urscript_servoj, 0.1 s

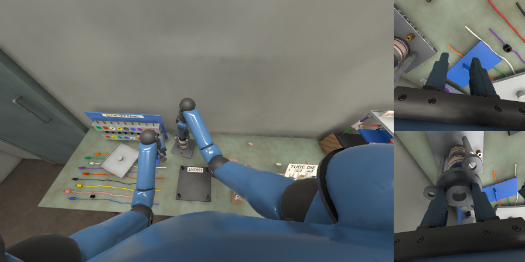R joints -18 31 86 9 -109 -42, 591 -16 203, 8 18 -98, -90 44 0, 41. L joints -12 9 109 0 -113 28, 482 135 142, 9 -1 -100, -28 96 -4, 36. Torso joints 740. Base. Camera 103 -13 856, 58 -11 -81, -19 -98 0
servoj([-0.3145, 0.5356, 1.5083, 0.1499, -1.9044, -0.7401]) # right
rq_move(144) # right
servoj([-0.2031, 0.1491, 1.9053, -0.0045, -1.9636, 0.4874]) # left
rq_move(157) # left
set_torso([0.740])
set_base([0.000, 0.000, 0.0000])

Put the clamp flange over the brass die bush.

servoj([-0.3237, 0.5338, 1.5094, 0.1503, -1.8982, -0.7569]) # right
rq_move(176) # right
servoj([-0.2038, 0.1478, 1.9074, -0.0044, -1.9639, 0.4881]) # left
